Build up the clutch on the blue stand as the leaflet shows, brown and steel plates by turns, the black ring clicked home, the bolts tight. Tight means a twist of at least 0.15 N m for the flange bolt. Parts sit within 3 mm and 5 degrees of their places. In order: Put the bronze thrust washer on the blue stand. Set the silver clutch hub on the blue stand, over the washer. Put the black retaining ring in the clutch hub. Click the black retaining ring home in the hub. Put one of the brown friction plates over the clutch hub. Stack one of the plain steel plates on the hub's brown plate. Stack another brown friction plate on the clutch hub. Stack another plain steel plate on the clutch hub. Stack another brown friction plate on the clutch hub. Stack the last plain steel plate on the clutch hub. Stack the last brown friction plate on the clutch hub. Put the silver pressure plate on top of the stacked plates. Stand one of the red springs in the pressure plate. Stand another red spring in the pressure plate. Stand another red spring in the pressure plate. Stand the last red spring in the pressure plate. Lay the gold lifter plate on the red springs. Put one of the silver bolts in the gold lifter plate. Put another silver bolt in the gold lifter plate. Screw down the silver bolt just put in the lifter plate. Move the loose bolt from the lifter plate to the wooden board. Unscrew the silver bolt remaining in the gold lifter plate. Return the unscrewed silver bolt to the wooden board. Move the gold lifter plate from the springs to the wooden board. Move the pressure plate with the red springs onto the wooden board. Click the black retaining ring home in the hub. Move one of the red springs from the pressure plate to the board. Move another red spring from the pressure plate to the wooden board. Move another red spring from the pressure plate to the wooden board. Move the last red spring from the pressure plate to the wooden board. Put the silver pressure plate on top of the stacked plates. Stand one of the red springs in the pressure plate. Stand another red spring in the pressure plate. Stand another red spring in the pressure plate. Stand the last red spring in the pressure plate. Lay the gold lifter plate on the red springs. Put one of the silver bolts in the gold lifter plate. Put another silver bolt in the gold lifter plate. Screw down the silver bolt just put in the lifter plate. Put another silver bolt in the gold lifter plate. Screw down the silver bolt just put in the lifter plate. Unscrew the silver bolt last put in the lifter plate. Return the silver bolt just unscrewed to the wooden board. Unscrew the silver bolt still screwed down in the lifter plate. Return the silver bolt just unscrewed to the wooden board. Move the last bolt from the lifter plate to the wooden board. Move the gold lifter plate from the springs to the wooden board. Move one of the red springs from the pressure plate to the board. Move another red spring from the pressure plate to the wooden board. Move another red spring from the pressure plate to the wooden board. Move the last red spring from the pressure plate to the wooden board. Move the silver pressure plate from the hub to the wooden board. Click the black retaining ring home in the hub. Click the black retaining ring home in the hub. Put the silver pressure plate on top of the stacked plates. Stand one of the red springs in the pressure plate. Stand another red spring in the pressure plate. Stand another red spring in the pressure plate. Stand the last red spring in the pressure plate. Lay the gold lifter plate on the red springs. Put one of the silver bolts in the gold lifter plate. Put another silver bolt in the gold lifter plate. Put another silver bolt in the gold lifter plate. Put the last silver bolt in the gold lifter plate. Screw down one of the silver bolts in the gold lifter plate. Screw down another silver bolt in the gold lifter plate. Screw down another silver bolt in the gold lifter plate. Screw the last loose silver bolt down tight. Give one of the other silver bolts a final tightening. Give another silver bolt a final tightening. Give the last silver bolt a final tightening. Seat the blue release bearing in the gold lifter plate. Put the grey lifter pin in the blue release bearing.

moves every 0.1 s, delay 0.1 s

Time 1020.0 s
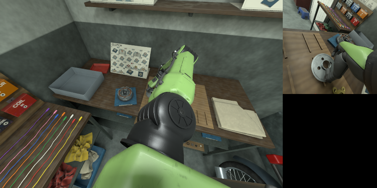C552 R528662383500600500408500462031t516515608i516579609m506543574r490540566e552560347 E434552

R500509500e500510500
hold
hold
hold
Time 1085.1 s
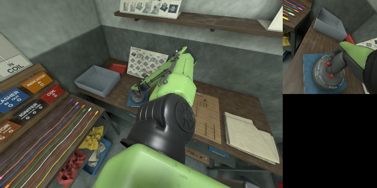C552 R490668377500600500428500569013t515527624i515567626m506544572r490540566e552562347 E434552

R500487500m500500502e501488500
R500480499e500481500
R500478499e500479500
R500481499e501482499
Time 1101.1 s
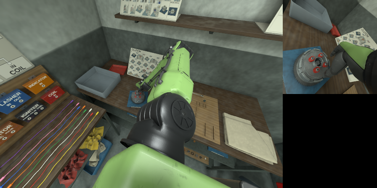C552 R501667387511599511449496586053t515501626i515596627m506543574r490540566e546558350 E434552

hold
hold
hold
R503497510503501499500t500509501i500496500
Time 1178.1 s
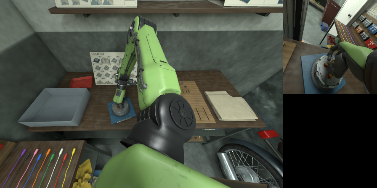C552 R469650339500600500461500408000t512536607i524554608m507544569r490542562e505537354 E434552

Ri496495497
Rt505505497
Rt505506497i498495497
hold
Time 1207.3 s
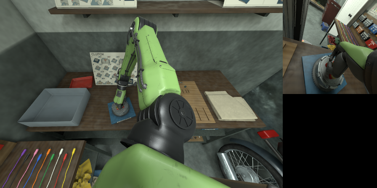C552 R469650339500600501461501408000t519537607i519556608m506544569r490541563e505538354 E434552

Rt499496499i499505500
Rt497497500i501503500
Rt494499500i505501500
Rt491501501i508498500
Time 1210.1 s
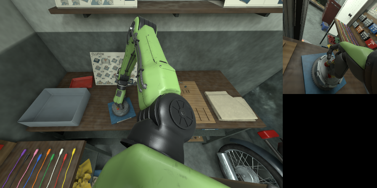C552 R469650339500600501461501408000t508536606i527556608m506544569r490541563e505537354 E434552

Rt505505499i496495498
hold
Rt505504498
Rt505504497
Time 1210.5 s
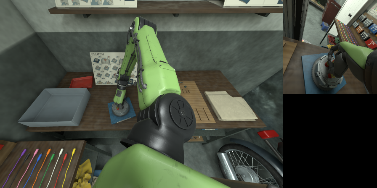C552 R469650339500600501461501408000t511538607i524554608m506544569r490541563e505537354 E434552

Rt505504497i497496497
Rt505504497
Ri497496497
Rt504505497
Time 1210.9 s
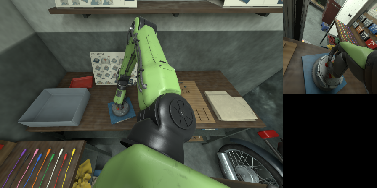C552 R469650339500600500461501408000t515537607i522555608m506544569r490541563e505538354 E434552

hold
Rt500499499i499502500
Rt499497499i500505500
Ri500506500
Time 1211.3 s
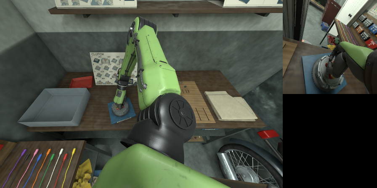C552 R469650339500600501461501408000t518536606i520555608m506544569r490541563e505538354 E434552

Rt496498500i502503500
Rt494499500i505500500
Rt492501500i507497500
Rt493502500i506496500
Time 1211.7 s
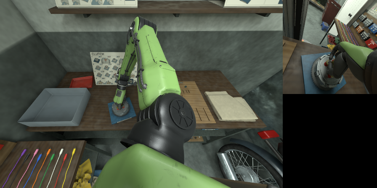C552 R469650339500600501461501408003t514534606i522561608m506544569r490541563e505537354 E434552

Rt497503500i502496499
Rt502506500i498494499
Rt505508499i495493498
Rt506506499
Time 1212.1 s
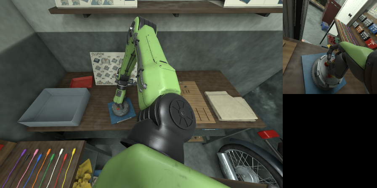C552 R469650339500600501461501408000t509537606i527555607m506544569r490541563e505537354 E434552

Ri497495498
hold
hold
hold
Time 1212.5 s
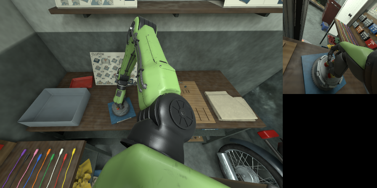C552 R469650339500600501461501408000t512538607i525555609m506544569r490541563e505537354 E434552

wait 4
Rt503506497
Rt500503498i499497498
Rt497498499i501501499
Rt496497499i502503499
Rt499497500i501504500
Rt503497500i498504500
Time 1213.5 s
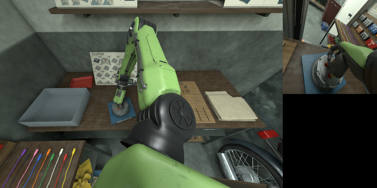C552 R469650339500600501461501408000t510537606i525556608m506544569r490541563e505537354 E434552

Rt507498500i495504500
Rt507498500i494503500
Rt499500500i501500500
Rt500499500i499500500m500499503r500499502
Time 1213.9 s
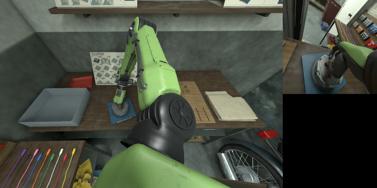C552 R469650339500600501461501408004t515534606i522561608m506544569r490541563e505537354 E434552

Rt502498500i498501500m500499505r500499504
Ri495502500r500499503
hold
R499501499501500500500
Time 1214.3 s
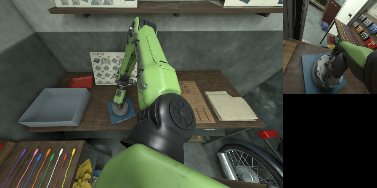C552 R469650339500600501461501408005t517532606i519562608m506543574r490540566e505537354 E434552

hold
R499501499501500500500
hold
R499500499
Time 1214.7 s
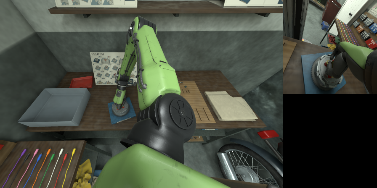C552 R469651339500600502461502408006t518532606i518562608m506543574r490540566e505537354 E434552

hold
hold
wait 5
Rt500505500i501495500
hold
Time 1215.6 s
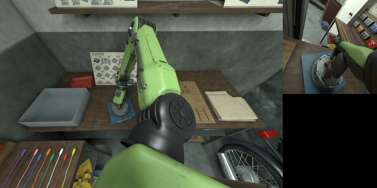C552 R468651339500600503461502408006t518532606i518562608m506543574r490540566e504537354 E434552

Ri501495500
Rt500497500i500495500
Ri500499499
Rt500500499i500498498m500500499r500500499
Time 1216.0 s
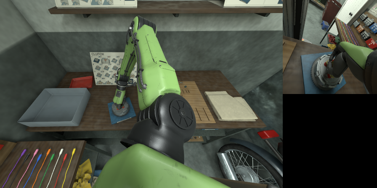C552 R468651339500600502461502408001t518534606i519557609m506543574r490540566e504537354 E434552

Rt500503498i500497497m500500497r500500497
hold
Rt500503499m500500497r500500497
Rt500502500i500497500m500500497r500500497
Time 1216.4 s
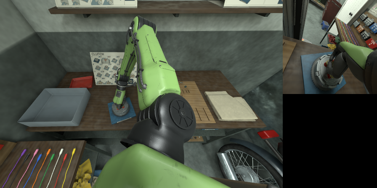C552 R468651339500600503461502408000t518535605i519556607m506543571r490540563e504537354 E434552

Rt500501500i500498500m500500497
Rm500500497r500501498
Rt500502499i500497499
Rm500501498r500501498
Rt501503498i501496498m500501498
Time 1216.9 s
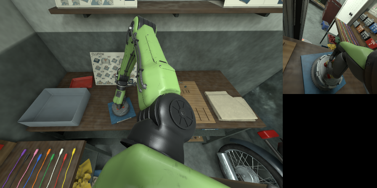C552 R468651339500600503461502408000t518534606i519556608m506544567r490541560e504537354 E434552

Rt501504498m500501498r500501498
Rm500500497r500501498
Rt500504498
Rm500500498r500501498
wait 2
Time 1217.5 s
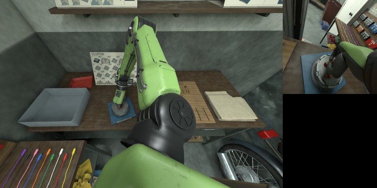C552 R468651339500600503461502408001t518535606i519556607m506545563r490543556e504537354 E434552

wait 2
Ri501497498m500500501r500500501
Rt500499500i500503500m500500502r500499502
Rt500498500i501505500m500500503
Rt497498500i502504500r500499502
Rt494499500i506501500m500500502r500500502
Rt491501500i508497500m500500502r500500502
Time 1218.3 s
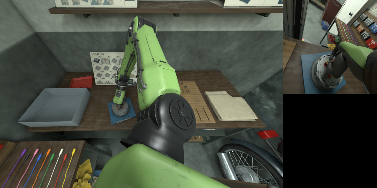C552 R468651339500600503461502408004t517533606i520560607m506545566r490542558e504537354 E434552

Rt492502500r500500502
Rt497503500i502496500m500500502
Rt502506499i498494499
Rt504508498i495492498r500500501
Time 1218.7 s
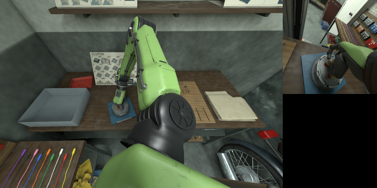C552 R468651339500600503461502408001t509534606i528557607m506545568r490542560e504537354 E434552

Rt505506499
Rm500500501
Rt505504498
Rt505504497i497496497
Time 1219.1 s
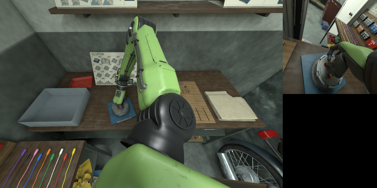C552 R468651339500600503461502408000t511537607i525554608m506545569r490542561e504537354 E434552

Rt506504497i496496497
Rt506504497
Rt506505497i497496497r500500501
Rt505505497
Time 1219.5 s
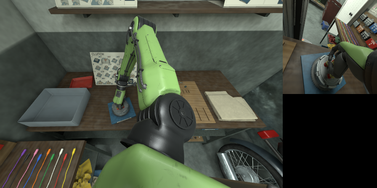C552 R468651339500600503461502408000t515536606i522555608m506545569r490542561e504537354 E434552

hold
Rt502499500i498501500
Rt502498499i498504500
Rt502497499i499505500
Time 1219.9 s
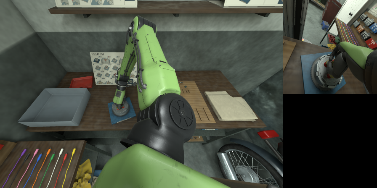C552 R468651339500600503461502408000t518535606i520555608m506545570r490542562e504537354 E434552

Rt499498500i501504500
Rt495499500i505501500
Rt491501501i508498500
Rt490502500i508497500
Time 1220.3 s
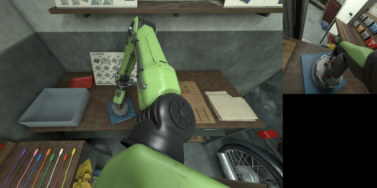C552 R468651339500600503461502408004t517533606i520560608m506545570r490542562e504537354 E434552

Rt494503500i504496500
Rt500504499i500495499
Rt503507499i496493498
Rt505508498i496493497
